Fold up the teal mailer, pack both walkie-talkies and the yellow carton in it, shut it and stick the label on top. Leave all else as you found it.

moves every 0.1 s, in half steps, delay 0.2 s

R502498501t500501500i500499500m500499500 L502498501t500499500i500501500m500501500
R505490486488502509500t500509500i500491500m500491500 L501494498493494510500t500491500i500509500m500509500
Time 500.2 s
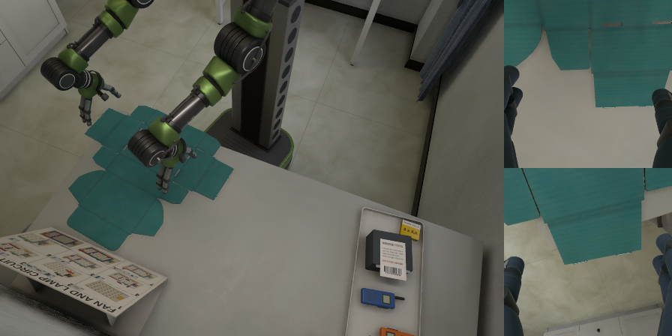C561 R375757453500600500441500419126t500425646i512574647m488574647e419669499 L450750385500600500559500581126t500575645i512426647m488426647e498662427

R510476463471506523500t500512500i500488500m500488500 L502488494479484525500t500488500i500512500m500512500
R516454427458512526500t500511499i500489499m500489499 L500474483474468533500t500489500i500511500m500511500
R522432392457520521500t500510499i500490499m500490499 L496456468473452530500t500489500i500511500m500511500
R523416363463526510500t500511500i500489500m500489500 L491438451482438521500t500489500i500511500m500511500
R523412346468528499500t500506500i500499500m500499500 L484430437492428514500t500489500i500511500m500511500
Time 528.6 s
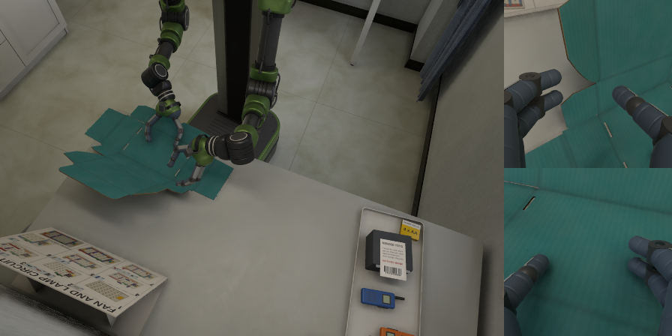C561 R428777432481554418402491517080t500451646i512548647m488548647e431750567 L452746385433568469446484582050t500533645i512466647m488467647e517745466

L459562616519494454500
L433574592520492453500
L405584562520486453500
L388590537519480454500
L383596521516474455500
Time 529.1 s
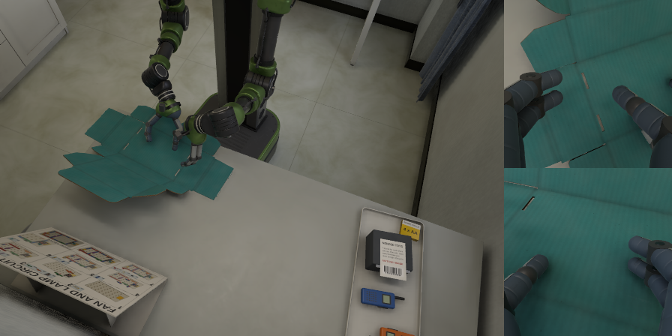C561 R428777432481554418402491517080t500451645i512548647m488548647e431750566 L447758407458588476439493579049t500533645i512467647m488467647e513747476

R500522503 L389598513515472456500
R500504503 L418586507511478468500
R501484508 L453568503
R506468542 L482542501
R511458580t500502500i500496500m500497500 Lt500501501
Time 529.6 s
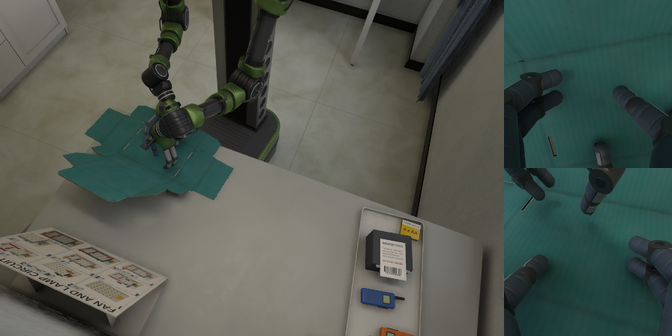C561 R427777432481554418402491517081t500450646i512548647m488548647e431750566 L427776411488598482427504568049t500533645i512467647m488467647e501744471

R517464612
R518482627t500505500i500496500m500496500 Lt500504502
R522496633t500505500i500495500m500495500
R525508632t500505500m500495500 Lt500506502m500503501
R525528625494498498500t500505500i500495500m500495500 Lm500504501
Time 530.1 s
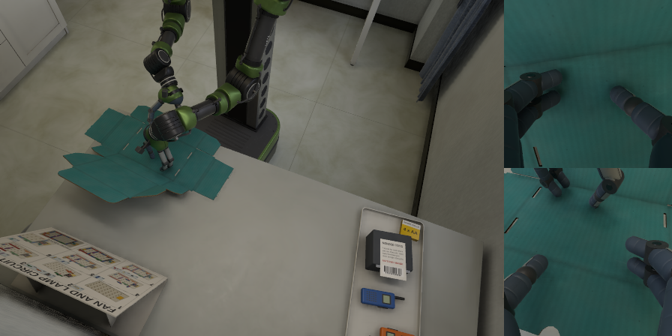C561 R430772449481556419402489516077t500451645i512544647m488546647e433745585 L426777411489598482426504567048t500531644i512467647m488465646e501743471

R524550609485494497500t500505500i500495500m500495500 Lt500507502
R519576579475488494500t500505500i500495500m500495500 Lt500508502m500504500
R513594549467486491500t500505500i500495500m500495500 Lm500505500
R508606526461484489500t500505500i500495500m500495500 Lt500509502
R505604514460486490500t500505500i500495500m500495500
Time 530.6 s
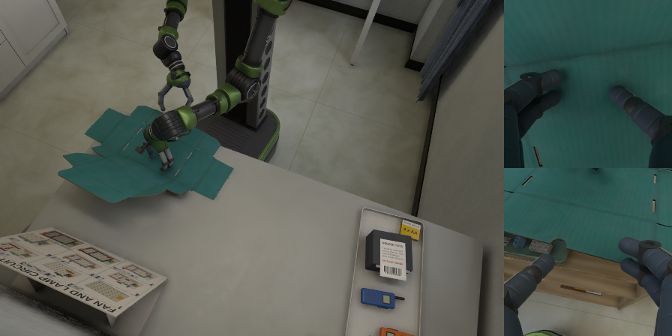C561 R435779470485549414401493513062t500459645i512537647m488539647e436735605 L426777411489598482426504567048t500531645i512467647m488465647e501743471

R501574506468490494500t500505500i500495500m500495500 Lt500510502m500505500
R497540498t500505500i500494500m500495500
R487512478t500505500i500494500m500495500 Lt500510502m500506500
R474498454t500505500i500494500m500495500 Lt500511502
R466494438t500505500i500494500m500495500
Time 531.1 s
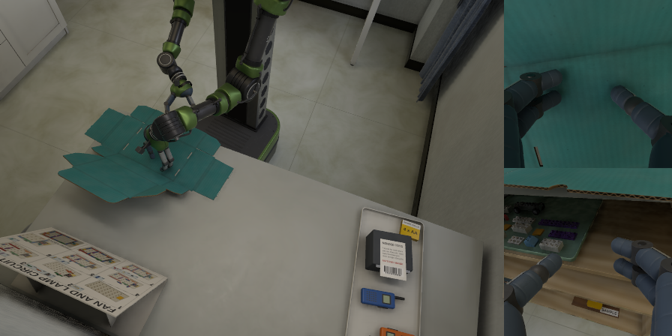C561 R436794472494531405400499506047t500466645i512529647m488532647e443738600 L426777411489598482426504567048t500532645i512467647m488466646e501743471

R462490430t500505500i500494500m500494500 Lt500512502
R472488447t500505500i500494500m500494500
R482482470t500505500i500494500m500495500 Lt500512502
R493464492503500500500t500505500i500494500m500494500
R500444503506500499500t500505500i500494500m500494500 Lt500513502m500506500
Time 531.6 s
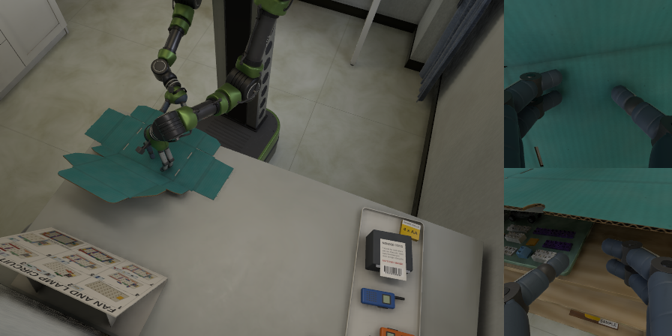C561 R431793462494531405400499506031t500474646i512520647m488524647e443742591 L426777410489598482426504567049t500532645i512467647m488467647e501743471

R502426504511500498500t500505500i500494500m500494500
R500418497514500498500t500505500i500494500m500494500
R492414484518500499500t500505500i500494500m500494500 Lt500514502
R484416471523500499500t500505500i500493499m500494500
R478424459526500499500t500505500i500493499m500494500
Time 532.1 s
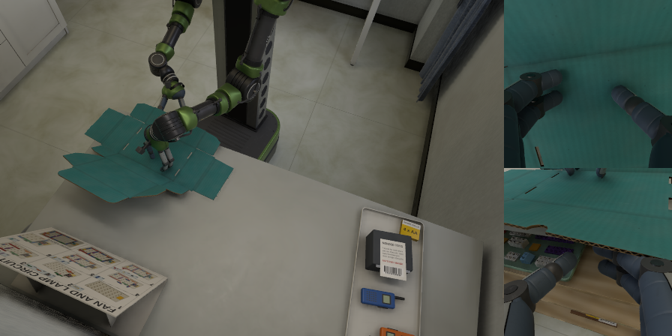C561 R431782462495536407400500506015t500482646i512512647m488515647e443741594 L426777410489598482426504567049t500533645i512467647m488467647e501743471

R471432449527500500500t500505500i500494499m500494500 Lm500504500
R466446438527500500500t500505500m500494500 Lt500514501
R460460429526500499500t500505500m500495499 Lm500503500
R457480424524500501500t500505500
R456496421523500499500t500503500i500502501m500499500 Lm500502500
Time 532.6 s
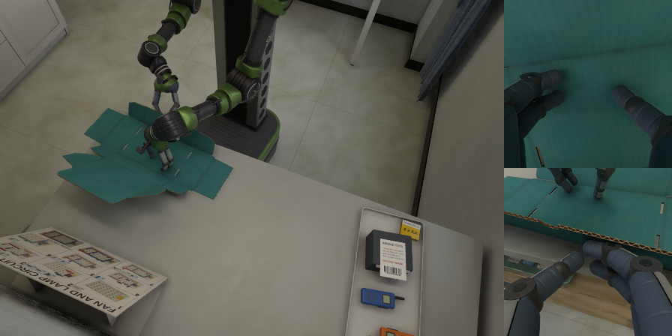C561 R427769454495551414400500506000t500489646i512503646m488507647e440746582 L426777410488598482426504567049t500534646i512467647m488469647e501743471

R457514424524500501500t500509495i500495498m500492497
R460526429526500499500t500518490i500488495m500485493
R472524447t500520488i500487493m500484491 Lm500501500
R482518467t500512494i500492497m500492496
R490510483506500499500 Lm500500501
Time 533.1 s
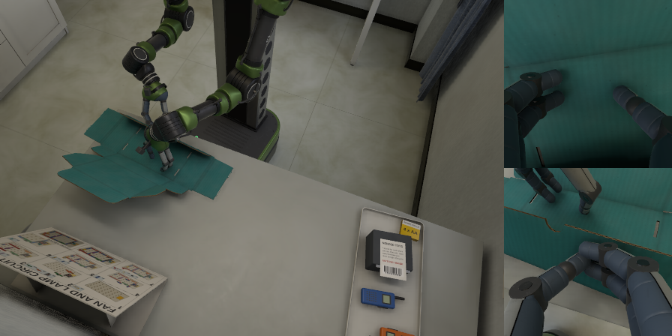C561 R419769441496564423400500506000t500495644i512500645m488499644e433750562 L426777410488598482426503567049t500534646i512467647m488469646e501743471

Rt500519489i500486492m500488494
Rt500521487i500484491m500486493 Lm500499501
Ri500485491
Rt500520488m500487493
Lm500498500
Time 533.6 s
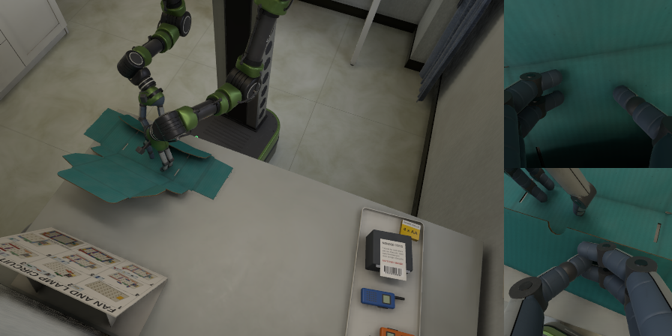C561 R418770439496567426400500505000t500496643i512499644m488498643e432750560 L426777410488598482426504567050t500534646i512467647m488469647e501743471

R496506499500502500500
R504488532506502492500
R512468571513500482500 Lm500498501
R518450607521498475500 Lm500497501
R518442625525500473500 L500522503498500496500
R494456627530508472500m500486492
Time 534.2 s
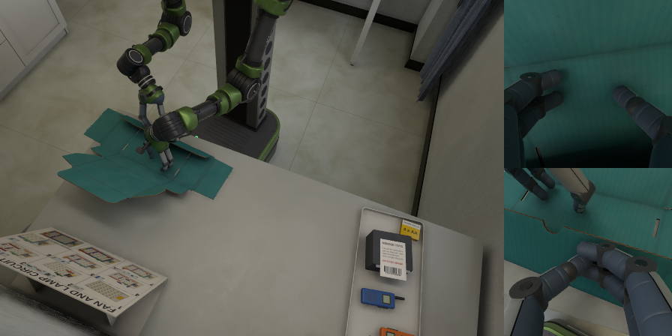C561 R419767444499570428400505506000t500496643i512498644m488498644e434750564 L426777410488598482426503567050t500534645i512467647m488468646e501743471

R463478622536516472500 Lm500496501
R428510606541526468500
R404538583546532467500
R397570549551530461500
R403588513552526459500 Lm500495501
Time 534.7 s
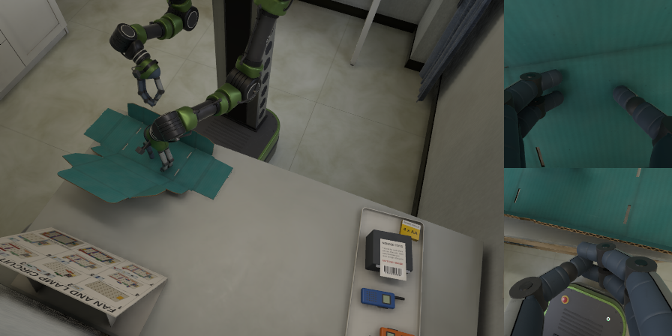C561 R414762467508582444404521517000t500496643i512498644m488498644e439749567 L426777410488598482426503567050t500534645i512467647m488468646e501743471

R427572491542516466500t500514492i500491495m500491495
R451542479524510481500t500508496i500496498m500496498
R464506471501504498500t500502499i500501500m500501500
R466486462482502507500t500497501i500504502m500504502
R468476452472498504500 Lm500495502
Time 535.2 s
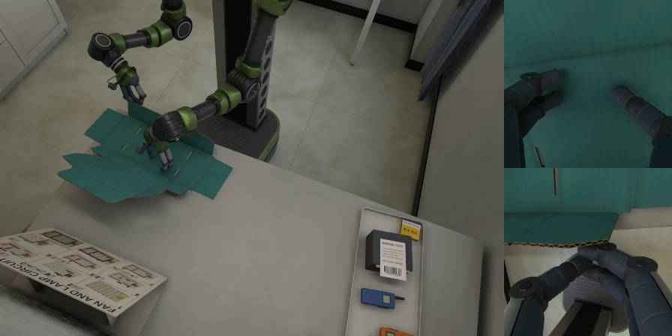C561 R400774470520592465413533537000t500496643i512500644m488500644e431751555 L426777410489598482426503567050t500534645i512467647m488468646e501743471

R473472443470494498500 Lm500494502
R486472435469492488500t500499500 Lt500514502
R498474432470490483500i500501500m500501500
R517478433473488480500 Lm500494501
R532482436475488479500t500506498i500494498m500496498
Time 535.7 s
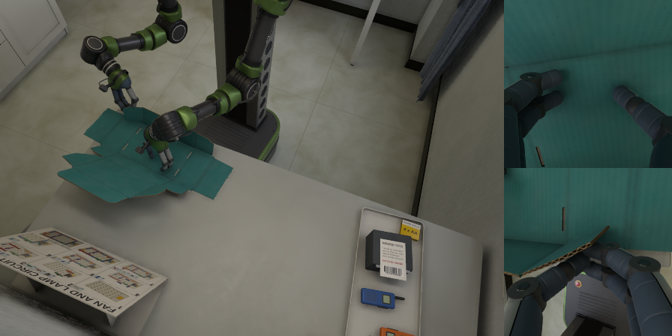C561 R395770460522584451413540529000t500493644i512504646m488503646e426750550 L426777410489598482426504567050t500534645i512467647m488468647e501743471

R547490445480488480500t500506497i500494497m500495497 Lt500515501m500494501
R557496453486490482500t500506497i500493497m500494497
R566502467t500506497m500494497
R568508478495496494500t500507497i500493496m500493497
R554508490t500508497i500492496m500492497 Lm500493501
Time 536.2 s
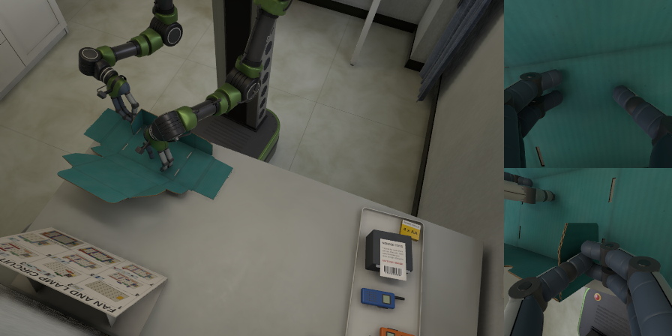C561 R402767448536573442417554516000t500496642i512502646m488502645e424750547 L426777410489598482426504567050t500534646i512467647m488468647e501743471

R531504495498500499500i500491496
R502492494t500502500i500497499m500497499
R479480492t500498501i500501500m500501500
R467464491
R464452491i500499500
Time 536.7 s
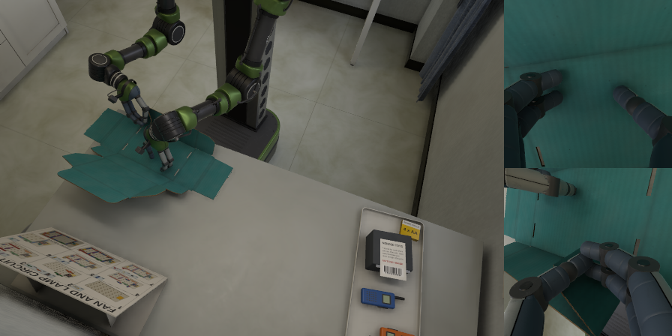C561 R410767446538572441418555514000t500495644i512502646m488502646e425750548 L426777410489598482426504567050t500534646i512467647m488467647e501743471

R468442494m500499500 Lm500493500
R472440497i500499500
R478454499
Lm500497500
Rt500501500i500498499m500498499 Lt500502501i500502500m500501500
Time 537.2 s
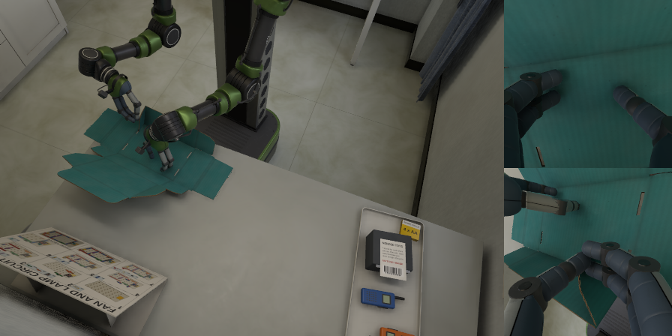C561 R403757445538571441418555514000t500494644i512503646m488503646e421750544 L426777410489598482426503567053t500534645i512467647m488463647e501743471

Lt500495499i500505499m500505499
Lt500492499i500506499m500507500
L503522502
Lt500495500i500502500
Lt500497500i500499500m500508500
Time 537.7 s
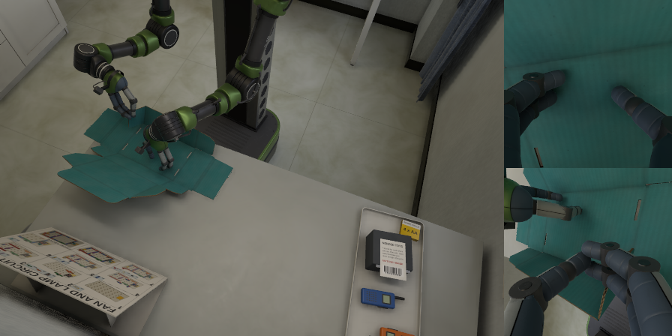C561 R402755445538571441418556514000t500494644i512503646m488503646e420749543 L425777411489598482426504567048t500531644i512471646m488461646e500743471

R502500497 Lt500499501m500507500
R504502495 Lt500500501i500497501m500506500
Lt500501501
Li500498500m500505500
hold
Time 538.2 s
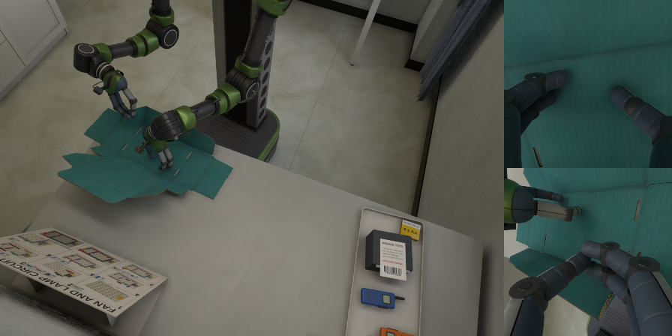C561 R403755445538571441418556514000t500494644i512503646m488503646e420749543 L425777411489598482426504567049t500531644i512470646m488461646e500743471

R501500498 Li500499500
Lt500499501m500505500
Lt500498501i500501500m500506500
R500498500 L506520499
R500490500e500490500 L506512499e504492505
R500476500e500476500 L506496499e504478505
R503456500e500458500 L506476499t500499500m500505500e504462505
R502440501e498448499 L506452499t500500501i500499500e503448502
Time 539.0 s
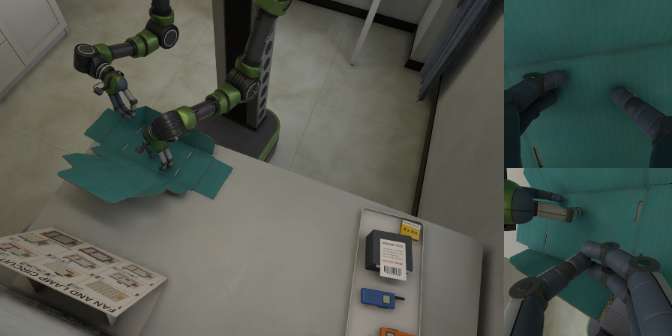C561 R403755444538571441418556514000t500494644i512503646m488503646e420748543 L425777411489598482426504567048t500532645i512470646m488463646e501742471

R503430502e498442499 L504432501t500503500i500497500e500442500
R502432504e498440499 L505430504e498440499
R503434502e497440498 L503434502t500502500e498440499
R502440501e498440499 L502440501e498440499
R502442501e498440499 L500440500e498440499
